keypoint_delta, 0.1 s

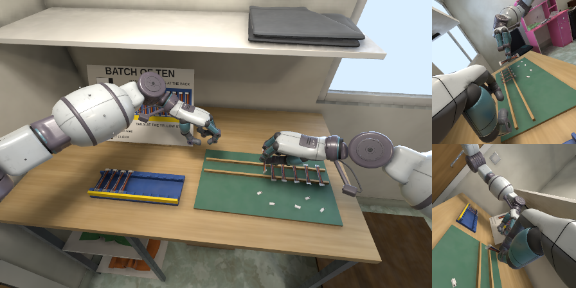R 153 481 409, -42 84 35, -82 -52 24, 0, tips 22 49 153, 25 65 155, 9 56 79. L -38 522 511, 26 96 -9, -96 27 12, 9, tips 24 -37 133, 26 -80 135, 9 -54 92. Base. Head 0 46. Camera 630, 0 72 70, 100 0 0

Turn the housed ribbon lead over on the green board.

R478503516547515493543523493t503513496i502487495m500500500 L486514505475503513468511515t500500500i500501500m499500499 B500500500
